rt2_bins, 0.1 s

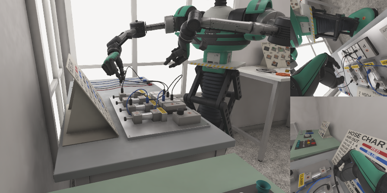R 618 -147 180, 0 60 -80, 96 22 17, 0, tips 16 36 124, 16 58 126, 7 45 63, -10 43 56, -22 41 51. L 437 -26 228, 32 -69 -65, 91 3 41, 15, tips 15 -26 124, 15 -67 125, 7 -43 74, -10 -40 66, -21 -39 59. Base. Camera 1162 488 365, -70 -64 -31, -67 74 0

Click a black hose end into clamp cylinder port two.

0 132 146 122 130 136 135 255 128 128 128 128 128 128 128 128 128 128 128 128 128 128 128 128 128 128 128 128 128 216 128 128 128 128 128 128 128 128 128 128 128 128 128 128 128 128 128 128
